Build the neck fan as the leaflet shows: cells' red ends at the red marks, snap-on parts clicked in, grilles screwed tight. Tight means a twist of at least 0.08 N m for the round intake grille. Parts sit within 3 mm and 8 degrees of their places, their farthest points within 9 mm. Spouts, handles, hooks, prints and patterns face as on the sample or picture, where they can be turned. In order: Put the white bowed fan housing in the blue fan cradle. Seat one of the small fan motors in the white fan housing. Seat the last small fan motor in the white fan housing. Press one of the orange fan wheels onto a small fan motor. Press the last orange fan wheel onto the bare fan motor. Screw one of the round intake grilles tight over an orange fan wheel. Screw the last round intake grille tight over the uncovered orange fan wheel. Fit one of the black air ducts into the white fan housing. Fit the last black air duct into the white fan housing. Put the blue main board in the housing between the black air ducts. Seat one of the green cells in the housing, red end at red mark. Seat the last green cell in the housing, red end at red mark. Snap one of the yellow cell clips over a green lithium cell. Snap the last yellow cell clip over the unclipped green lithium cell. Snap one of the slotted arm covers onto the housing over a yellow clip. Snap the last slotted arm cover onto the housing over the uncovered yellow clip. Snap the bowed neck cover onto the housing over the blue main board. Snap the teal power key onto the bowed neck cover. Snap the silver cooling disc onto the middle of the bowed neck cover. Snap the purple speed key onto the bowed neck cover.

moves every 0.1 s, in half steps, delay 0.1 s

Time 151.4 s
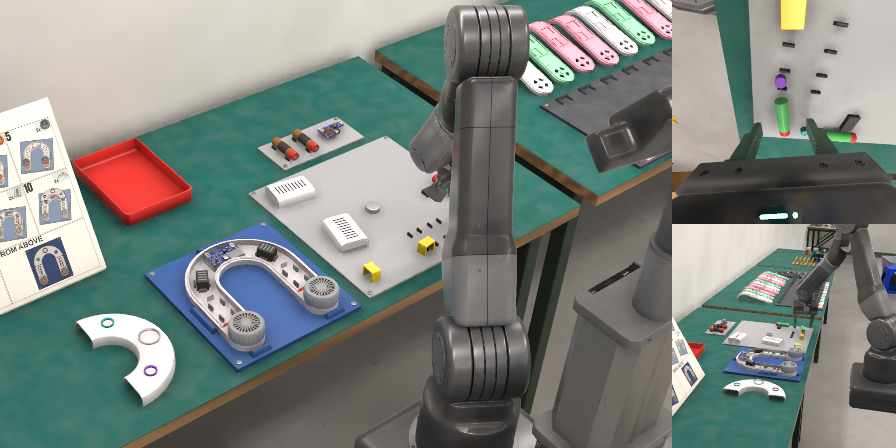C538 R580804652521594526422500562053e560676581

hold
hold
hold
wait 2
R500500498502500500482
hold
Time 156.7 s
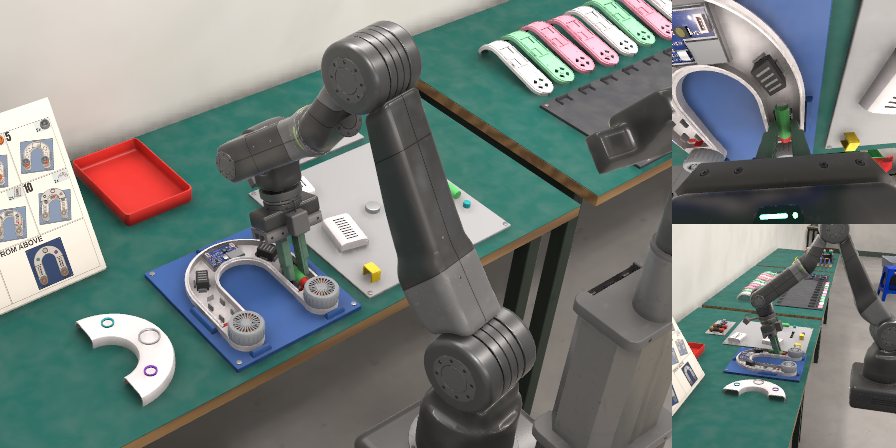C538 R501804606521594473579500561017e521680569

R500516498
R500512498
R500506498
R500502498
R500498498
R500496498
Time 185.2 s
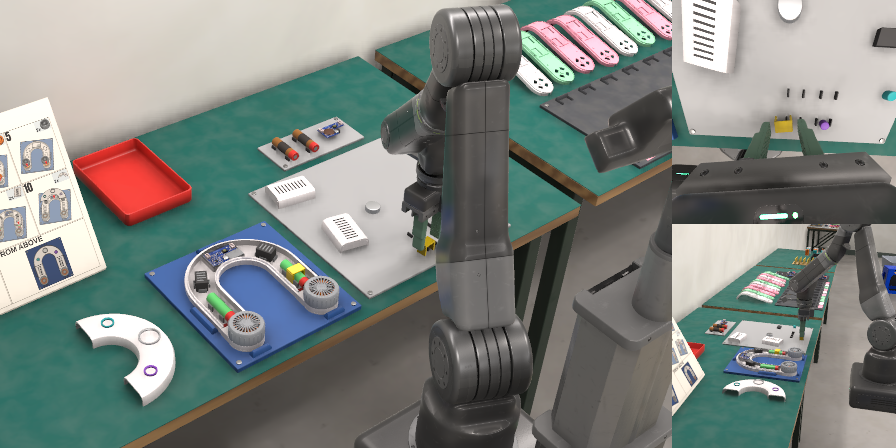C538 R557804630500600500568500573038e555672572

hold
R500500498
hold
R500500498500500500481
R500498498
hold
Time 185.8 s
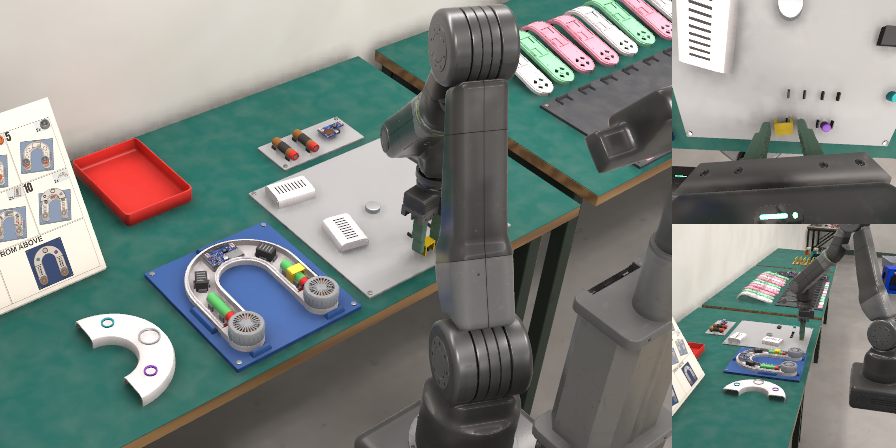C538 R557805630500600500568500573038e554673574

hold
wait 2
R500482498500500500493
R496464496500502500504
R475444486
R449434472500502500500
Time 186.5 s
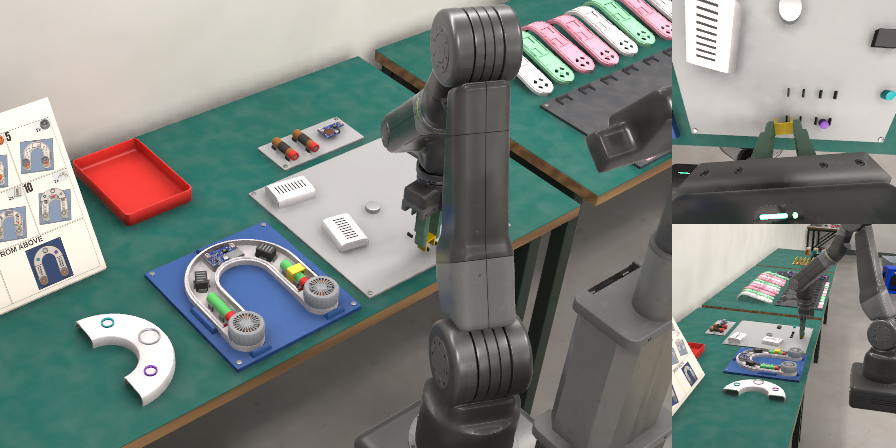C538 R557801630500600500569500573025e555672571

R422448456500504500500
R403472444500506500500
R393488441500506500500
R391496441500504502500
R391500441498504502500
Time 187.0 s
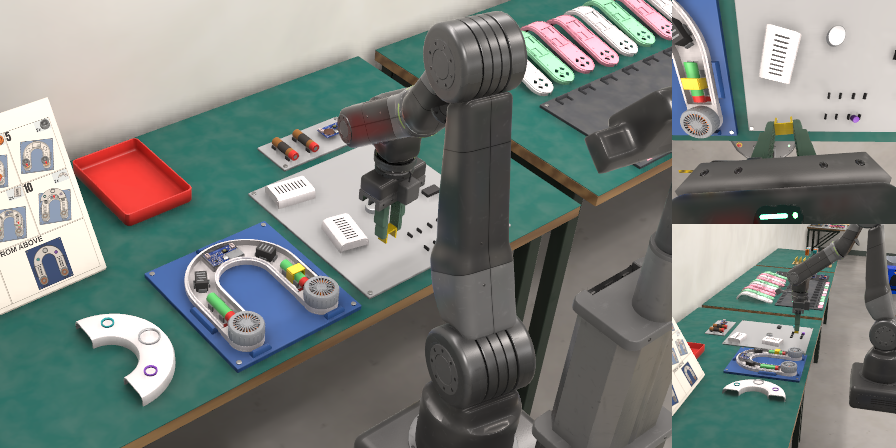C538 R536790619501600501572499570025e551667554

R391500441498506502500
R391500441500506502500
R391500441500506502500
R391500441498506502500
R391502441498506502500
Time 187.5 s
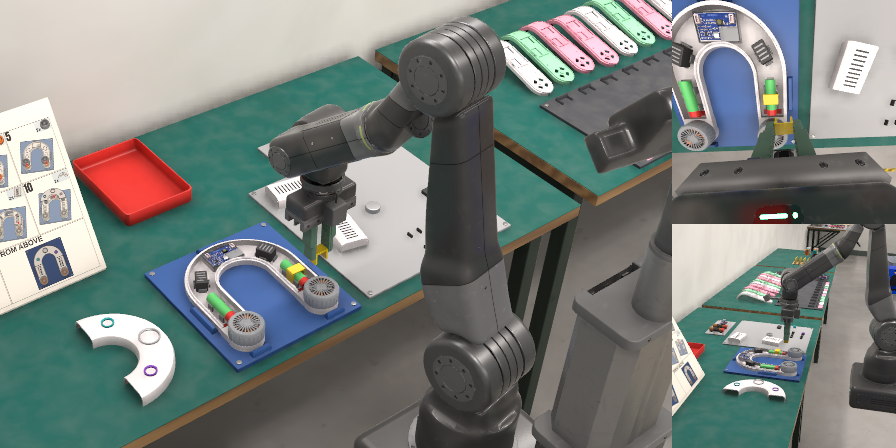C538 R506790603501600501575499566025e544667548

R391504441500506502500
R393506443500506502500
R405514450
R424522460498502500500
R452526474
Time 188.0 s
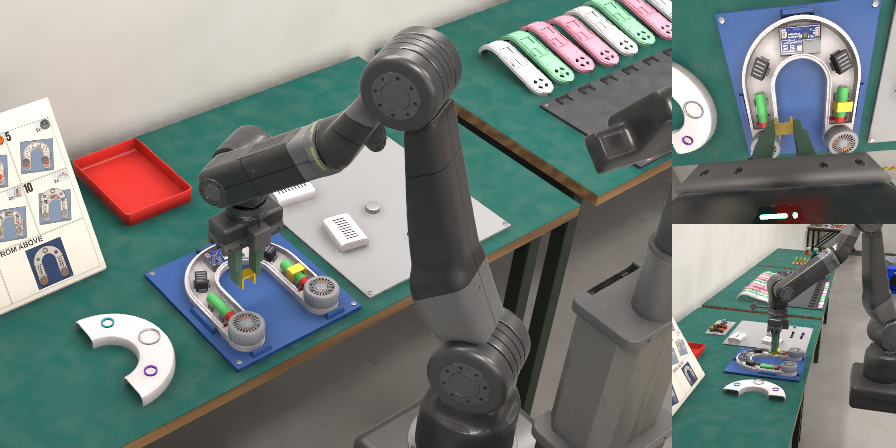C538 R478791588500600501578499562025e531670545

R477524488
R494514497500502502500
R498504498
hold
hold
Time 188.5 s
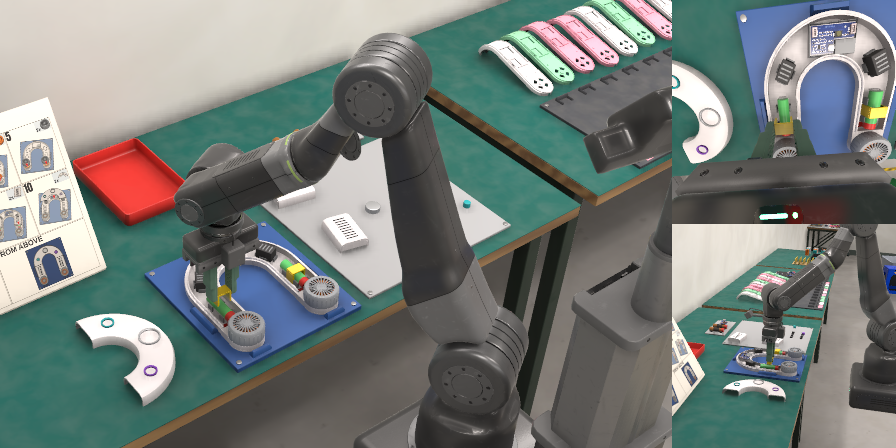C538 R471796584500600500579500561025e524672545

hold
hold
hold
R504498502
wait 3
R502516498500500500490
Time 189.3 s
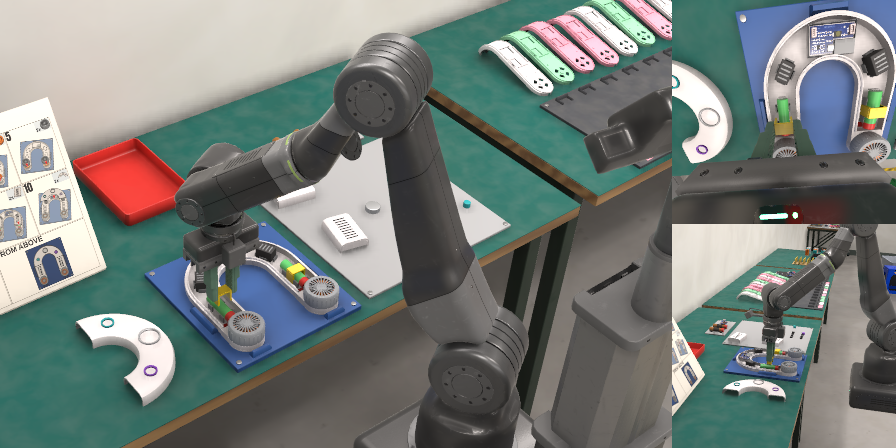C538 R471796584500600500579500561025e524672545

R502532498
R502532500
R502522500
R502510500
hold
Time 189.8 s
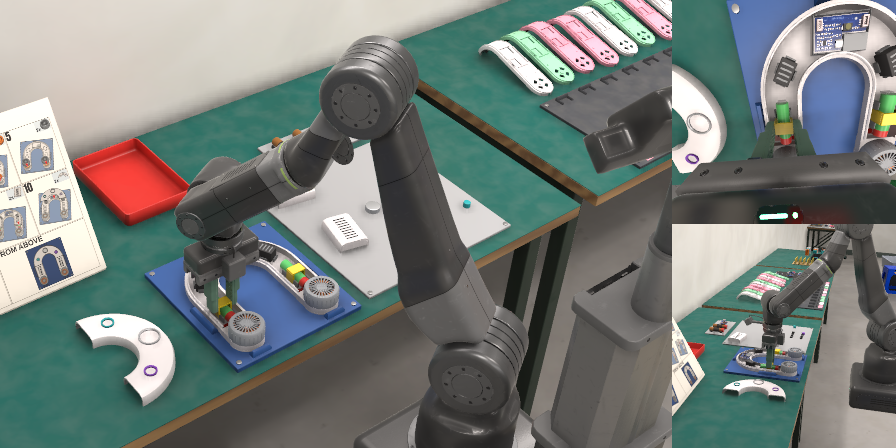C538 R471803584500600500579500561025e520674547

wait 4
R502508500
R502516500
R502524500
R502528500
R502528500
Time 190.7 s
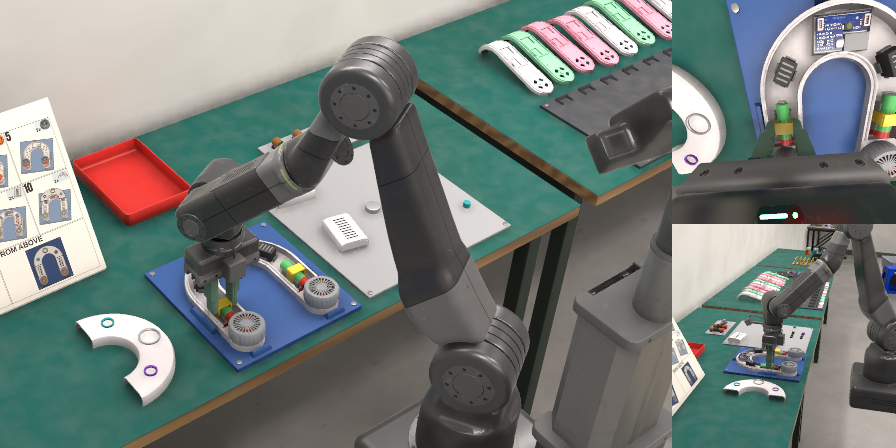C538 R471803584500600500579500561025e519674547

R502526500
R502518500
R502508500
R502502500
R502498500
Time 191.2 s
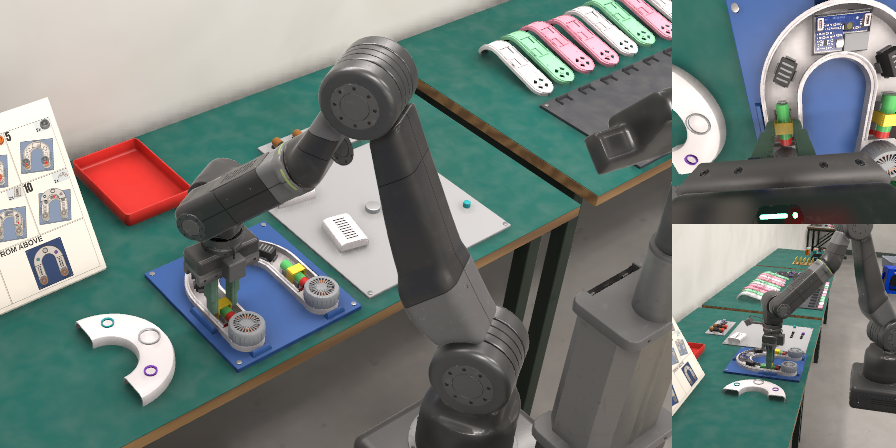C538 R471803584500600500579500561025e520675547

R502496500
R502494500
hold
R502494500
R502496500
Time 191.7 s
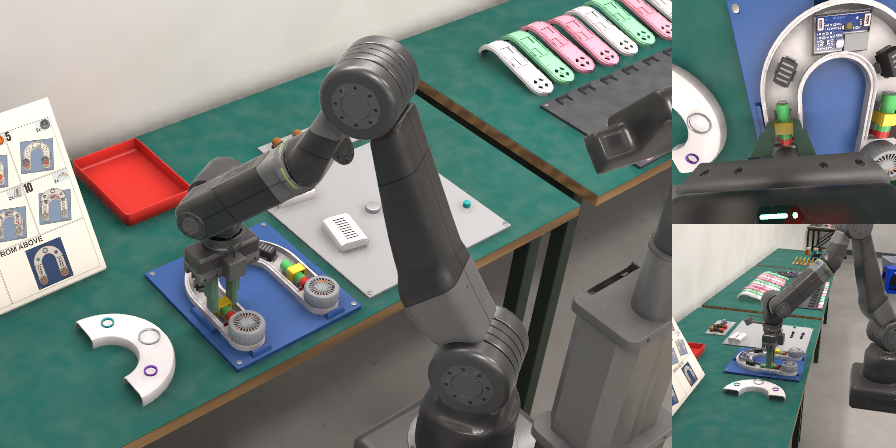C538 R471802584500600500579500561025e520674547

hold
hold
R502502500
R502504500
hold
R502500498
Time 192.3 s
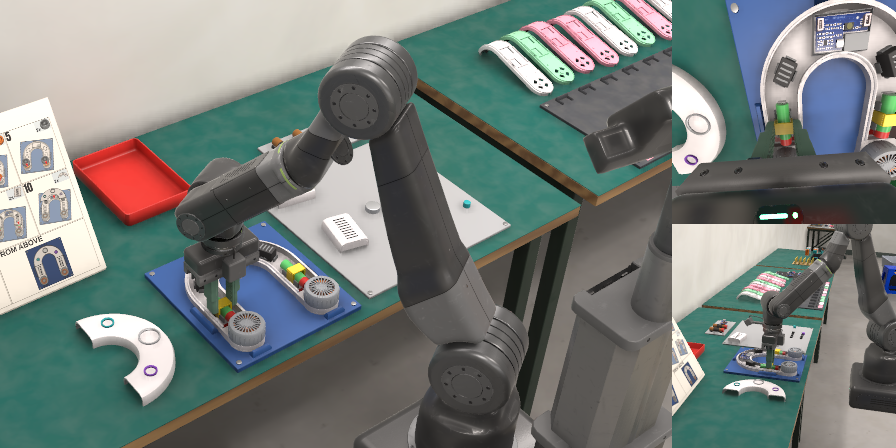C538 R471803584500600500579500561025e520674547

hold
hold
R502500500
hold
R502500500500500500510
R502500500500500500509
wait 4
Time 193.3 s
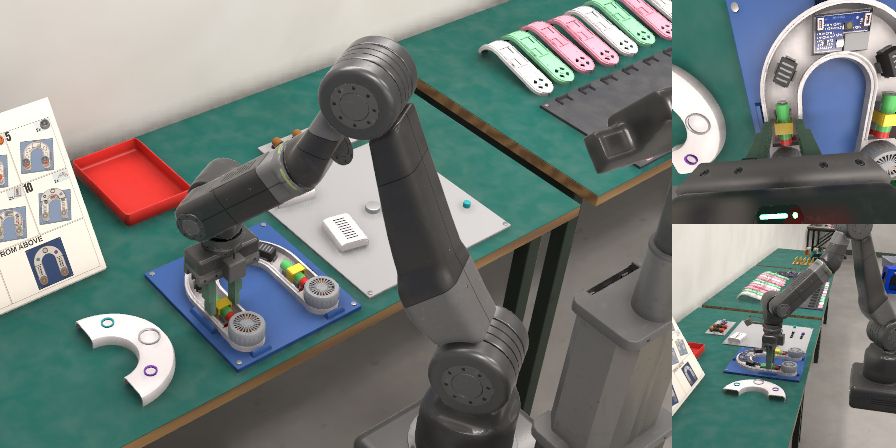C538 R471803584500600500579500561035e520674547

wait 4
R502474500500500500534
R506450505
R533450531500502500500
R561464561500506500500
R577480580500508500500
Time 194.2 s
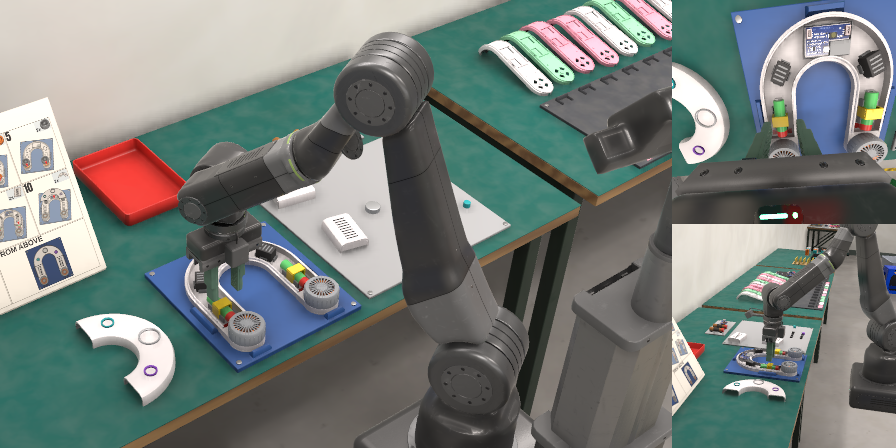C538 R474795587500600500579500561044e526672546

R582492585500510500500
R584498587500510500500
R586500587502510500500
R586500587502510500500
R584500587502510498500
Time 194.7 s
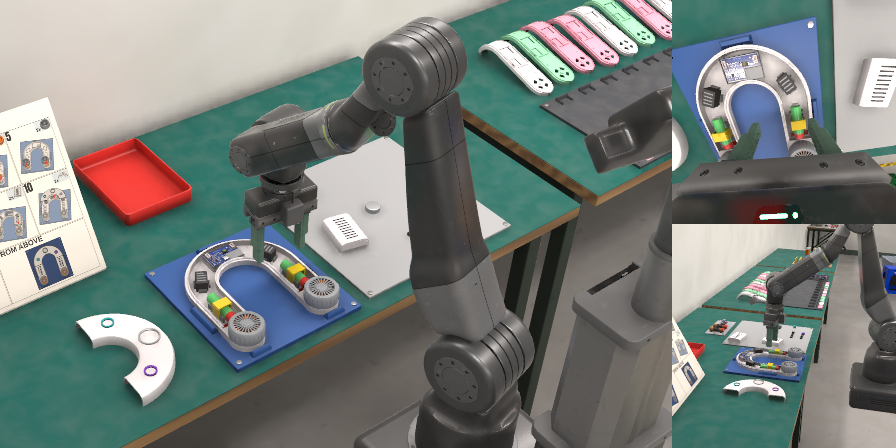C538 R495793610499600500584501554068e535670555

R584502587500510498500
R582506585500510500500
R571512574502510500500
R557518559502506498500
R537524537
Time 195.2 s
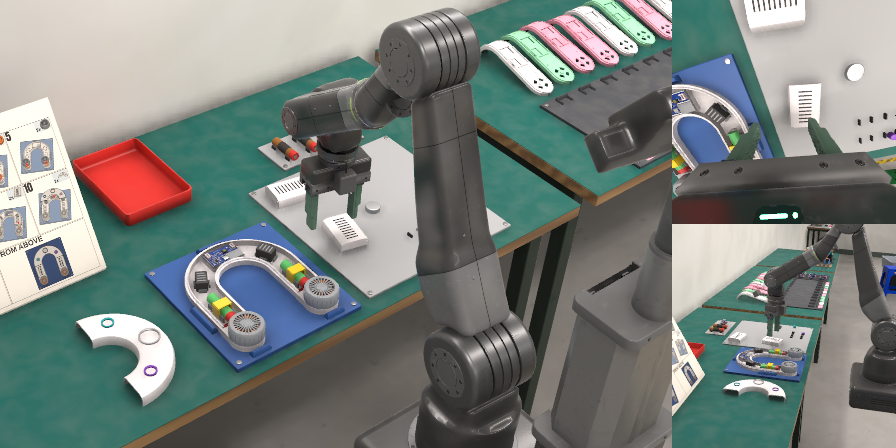C538 R517794632499600499589501546068e540673568

R520524518502502500500
R506514505
hold
hold
R500498498
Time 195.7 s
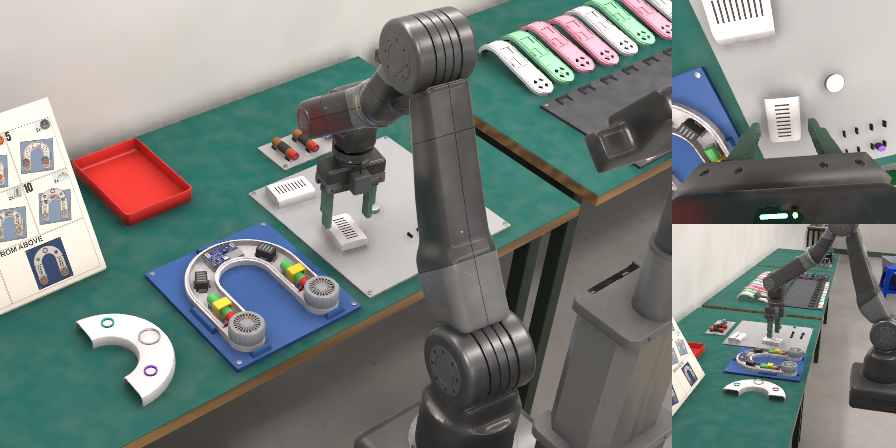C538 R522799638500600500590500544068e540676574

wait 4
R500498498
hold
hold
R500520498
R500540498
R500542498
R500530498
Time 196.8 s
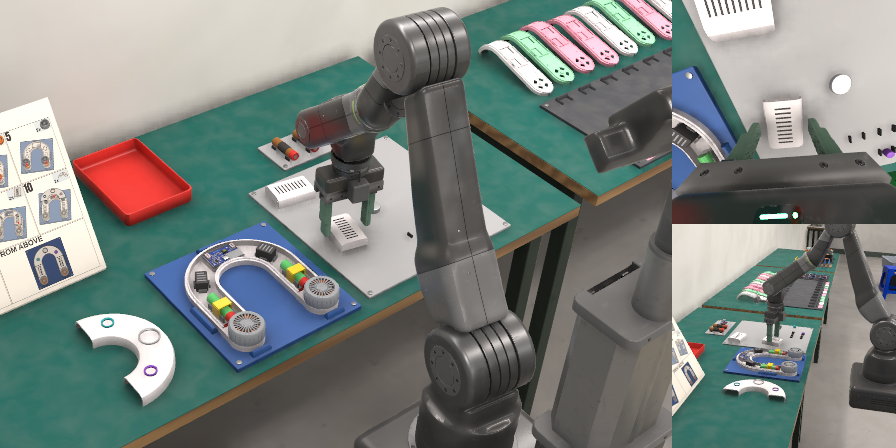C538 R521804638500600500590500544068e538677576

R500516498
hold
hold
R502498498500500500482
hold
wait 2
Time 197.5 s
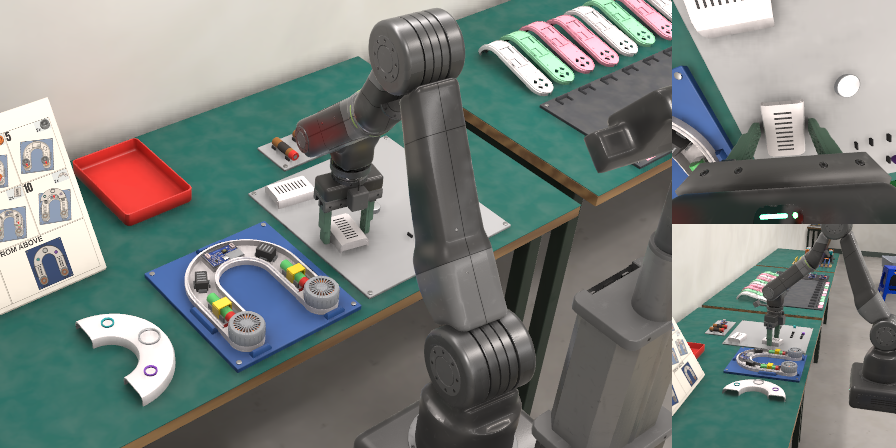C538 R522807638500600500590500544068e537679578

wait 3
R500498498500500500494
hold
hold
R500482498
R497462494500498500500
R484440473500492500500
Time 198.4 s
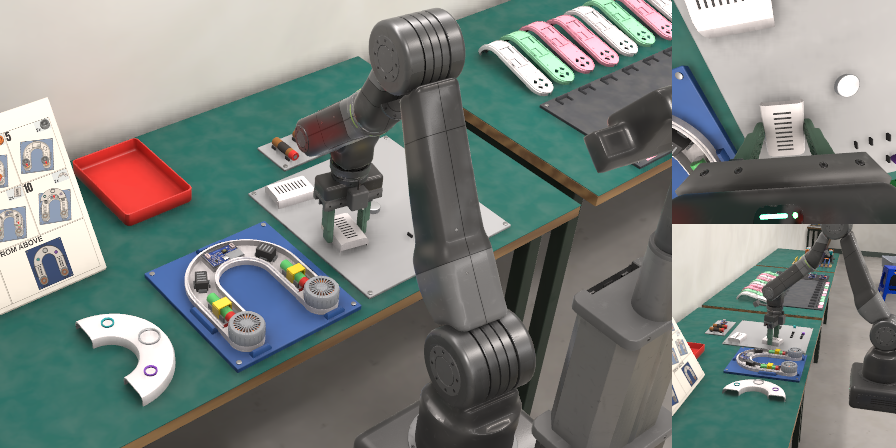C538 R521806638500600500590500544055e537678578

R465430447500486500500
R445448416500482500500
R431476400500480500500
R431496401500482500500
R442504413498484500500
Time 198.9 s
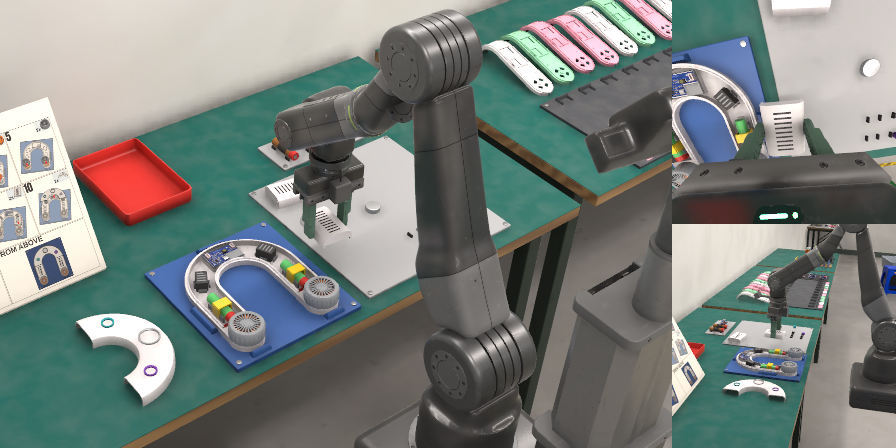C538 R510793621500600501583499555055e539671561

R459508437498490500500
R475512462
R488508481
hold
hold
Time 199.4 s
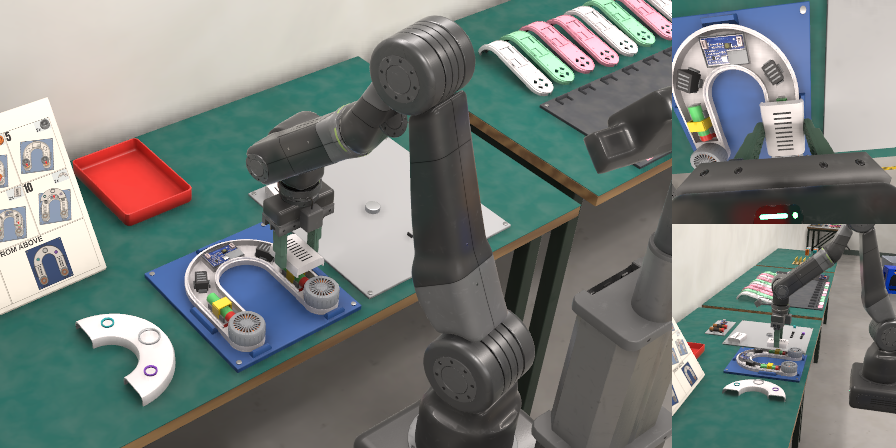C538 R500795607501600500579499562055e536670554

hold
hold
R502500500
R502500502
hold
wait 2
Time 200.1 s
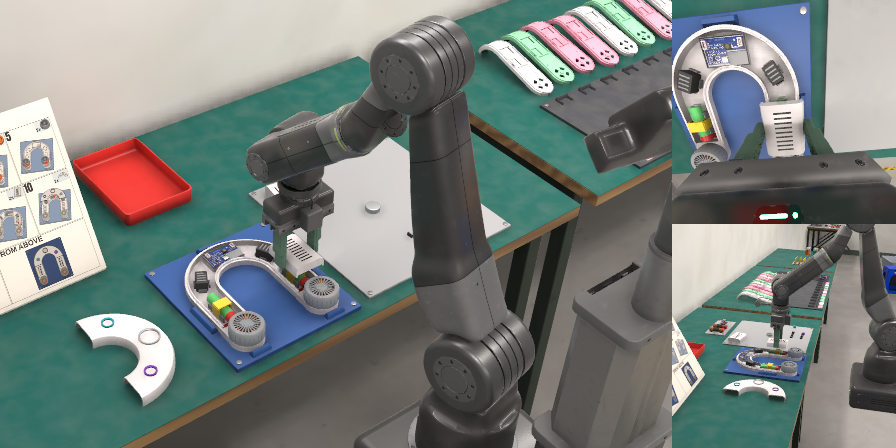C538 R500795607500600500579500562055e536670554

R502514498500498502490
R502526496
R502530498500500500500
R502526498
R502520498
R502514498
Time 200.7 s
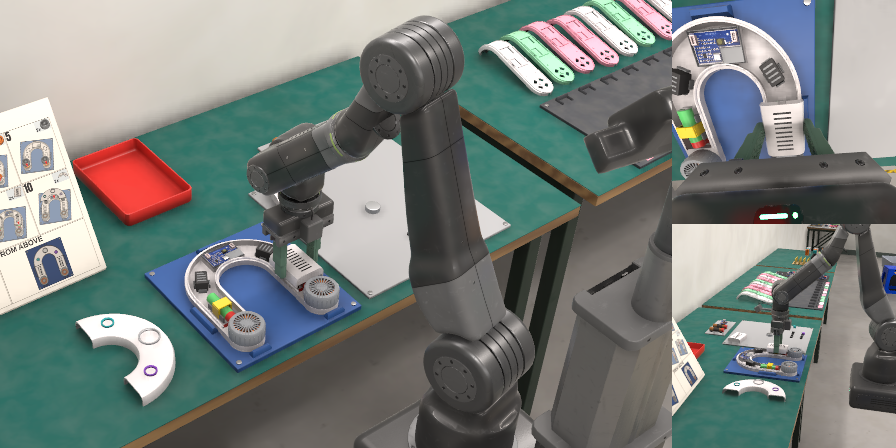C538 R500801607500600500578500562055e533671557

R500508500
hold
hold
R502510500
R502518498
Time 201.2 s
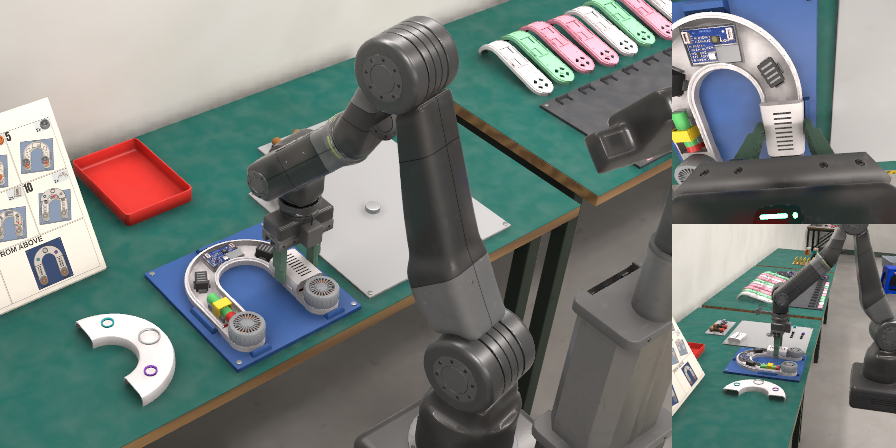C538 R500803607500600500578500562055e532672558

R502522498
R502528498
hold
hold
R502518498
R502510498
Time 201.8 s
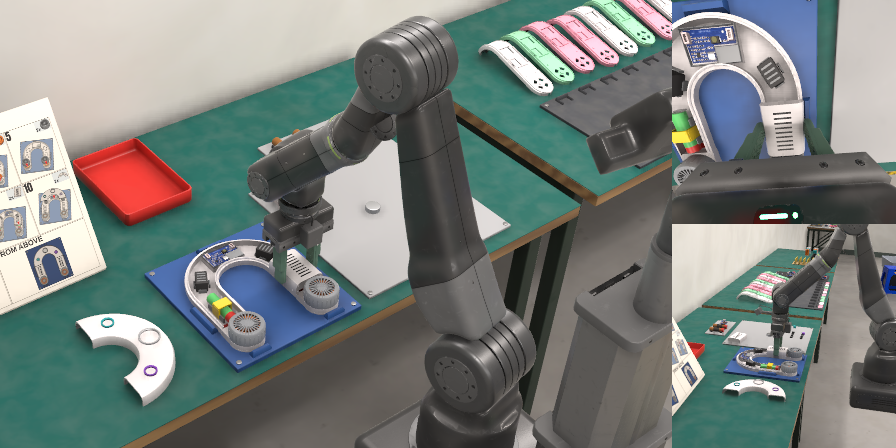C538 R500803607500600500578500562055e531672559

R502504498
R502498498
R502496498
R502494498
hold
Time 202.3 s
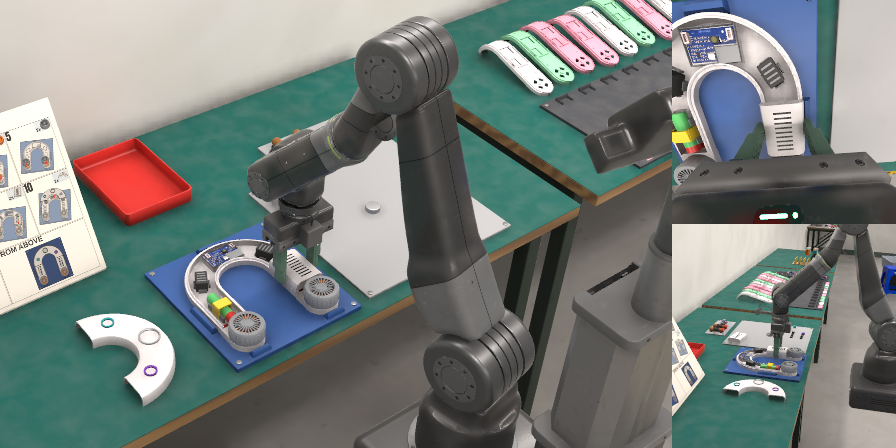C538 R500803607500600500578500562055e532672558

hold
hold
R502500498
R502502498
R502502498
hold
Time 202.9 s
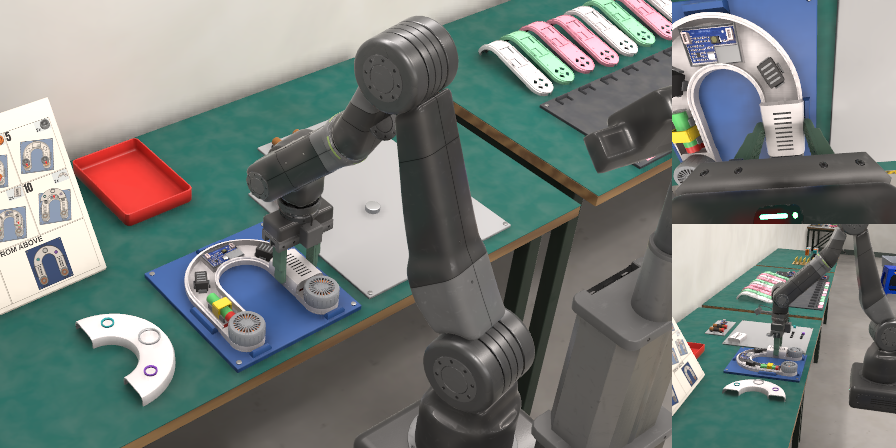C538 R500803607500600500578500562055e532672558

hold
R502500498500500500510
R502500498500500500509
hold
hold
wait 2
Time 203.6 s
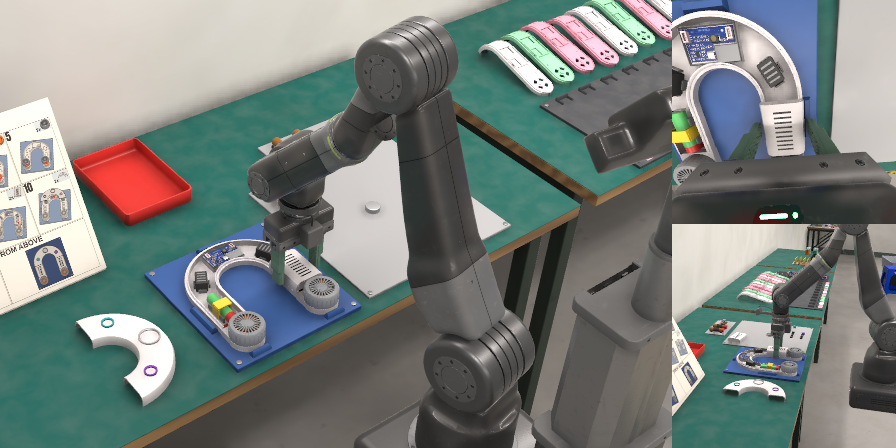C538 R501804607500600500578500562064e532672558

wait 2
R500472500500500500504
R501446506500506500500
R505446540500532500500
R511466579500562500500
R511484601500582500500
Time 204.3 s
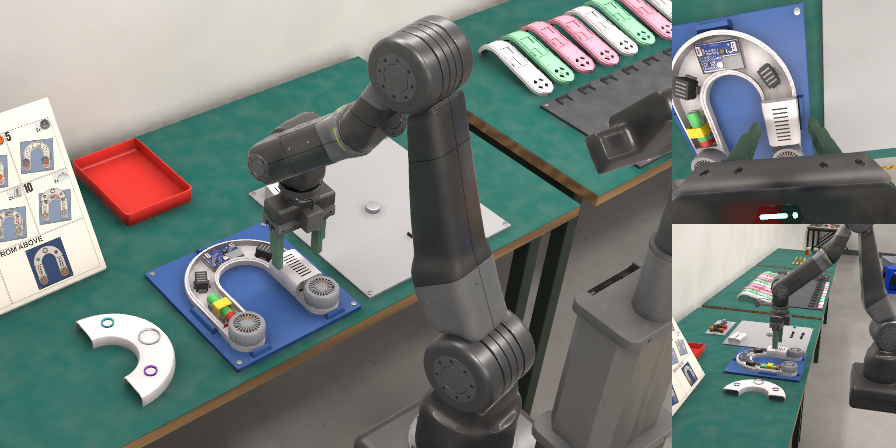C538 R501795610500600500584500554068e536670556

R509492604500592500500
R511496603500596500500
R511500603500596500500
R511502601500596500500
R511504599502596500500
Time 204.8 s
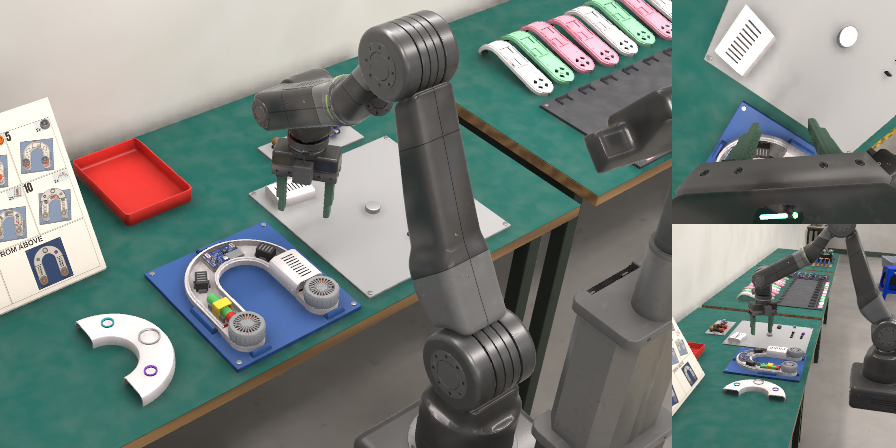C538 R503793638500600499596500473068e533677572

R510508595502590500500
R510516588502578500500
R507524562500550500500
R505524532500522500500
R501514510502506500500
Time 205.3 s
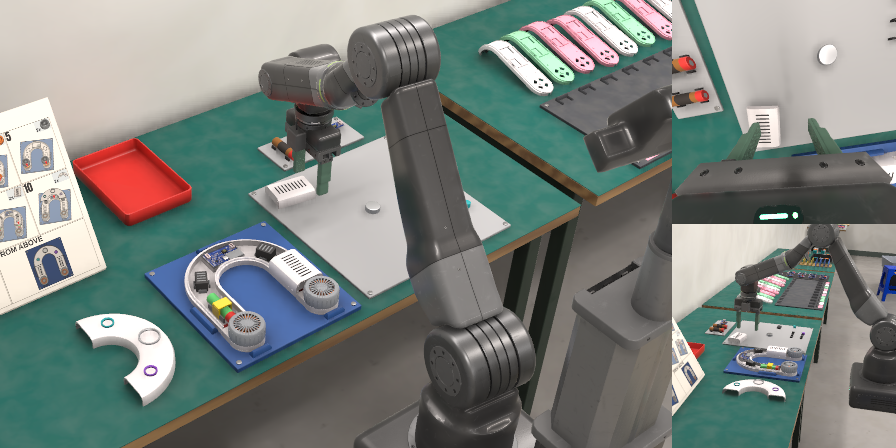C538 R506797662500600499553499415068e530688589

hold
hold
hold
hold
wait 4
R480498504
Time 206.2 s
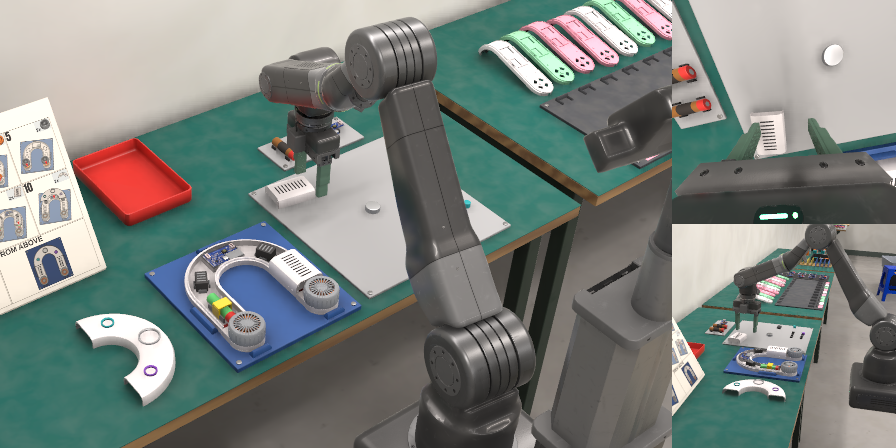C538 R506799664500600500551500414068e530689590

R459498510500502500500
R455500512
R467498509
R482498504
R494498501
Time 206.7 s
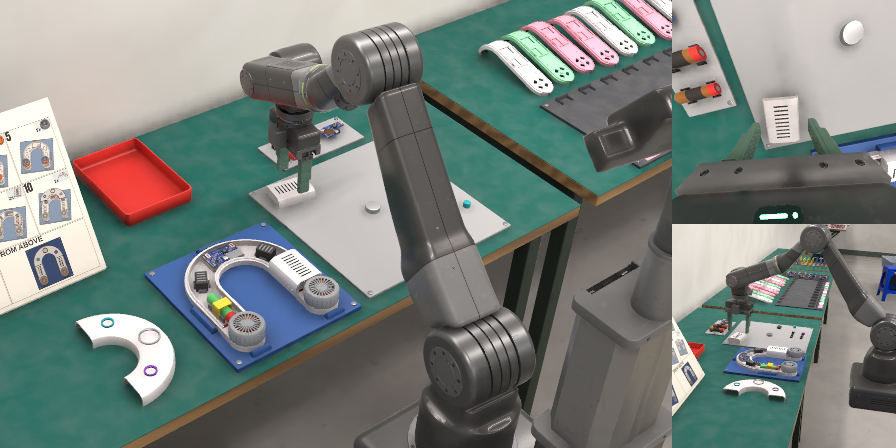C538 R497799666500600500550500413068e525692592

hold
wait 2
R500520498
R500540500
R502542500
R502530498
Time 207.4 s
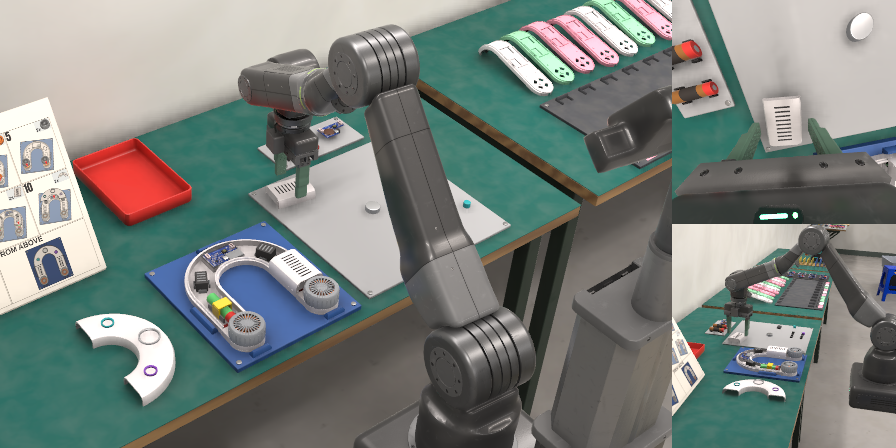C538 R496803666500600500550500413068e524694593

R500514498
hold
hold
R502498498
R502498498500500502482
hold
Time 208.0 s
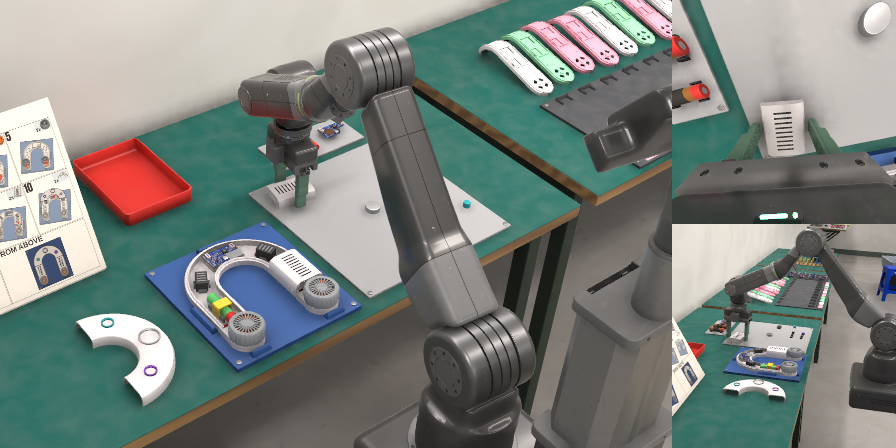C538 R497807666500600500550500413068e523696595

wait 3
R500498498500500500494
hold
hold
R500472498
R499444494500498500500
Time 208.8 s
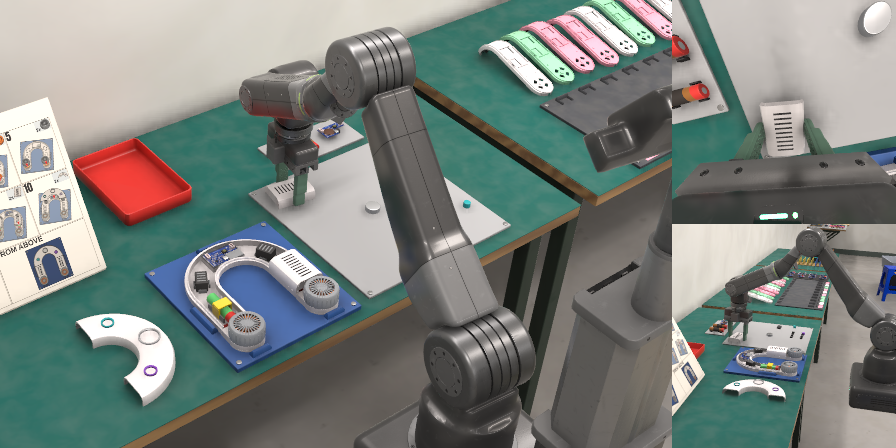C538 R497807666500600500550500413055e523696595

R491432463502482500500
R480442427500460500500
R470460402500442498500
R467482390500432498500
R466494384500428500500
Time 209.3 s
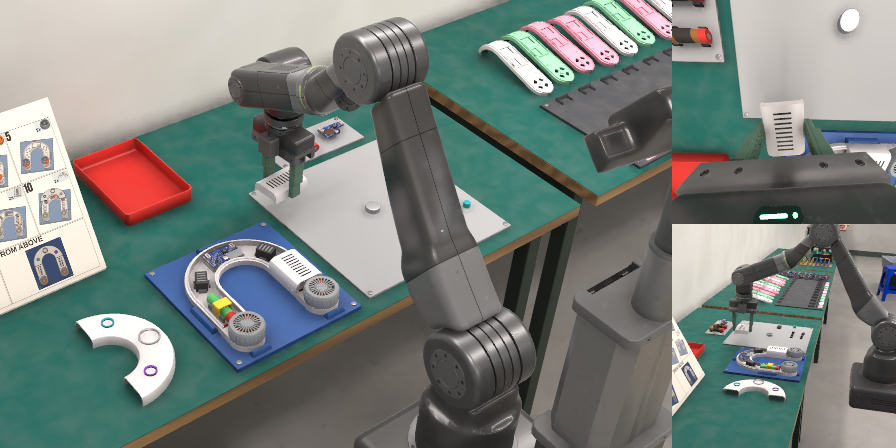C538 R492793650500600500575500434055e526685582

R466496382498426500500
R466498382498426500500
R466500384500426500500
R466498384500426500500
R464498385498426500500
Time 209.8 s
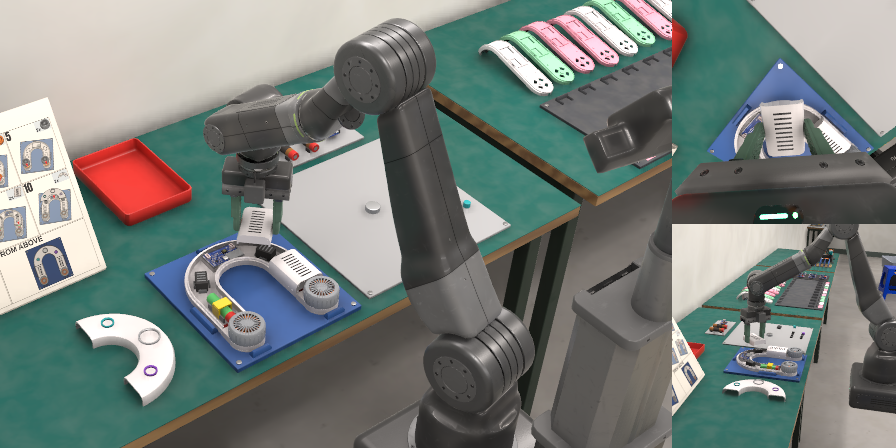C538 R482793619500600501600500498055e526676563

R466500386498426500500
R466502388498430500500
R471502400500444500500
R477504418500458502500
R483506443498476502500
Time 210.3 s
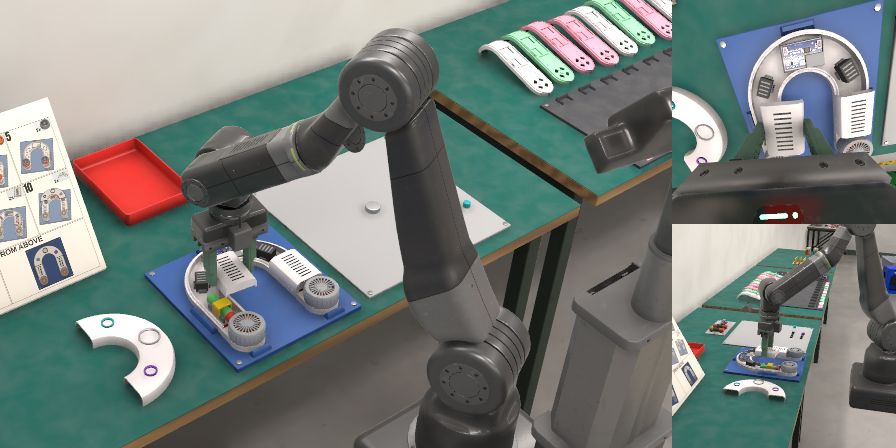C538 R473794590500600501583499556055e526672548

R491510467
R497508486
hold
hold
R502498500
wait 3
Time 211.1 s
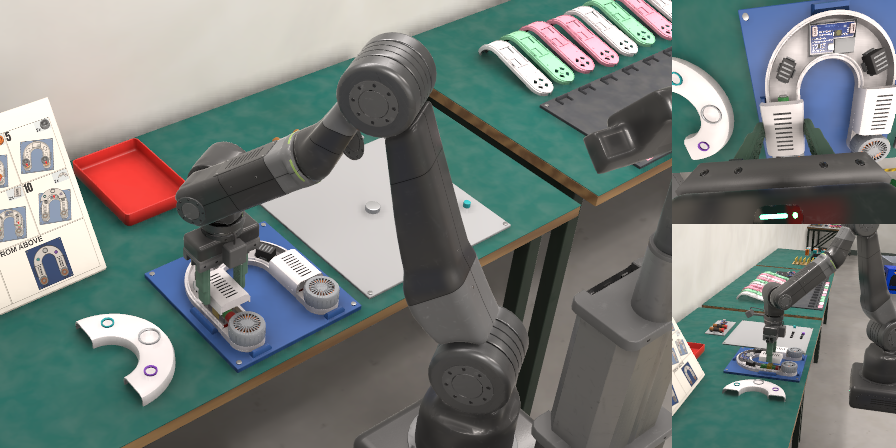C538 R471795583500600500579500562055e525672545

hold
R502512502500500500490
R502526504
R502530504
R500526500
R502520500
R502514500
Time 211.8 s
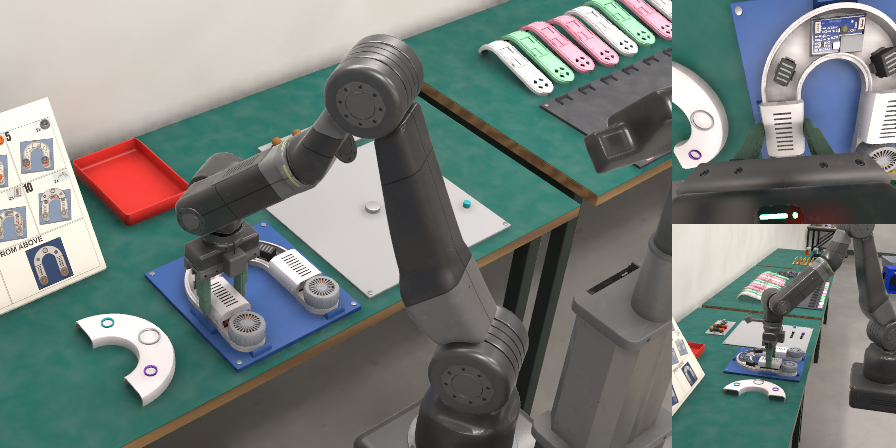C538 R471801584500600500579500562055e521674547

R502508500
hold
hold
R502510500
R502518500
R502524500
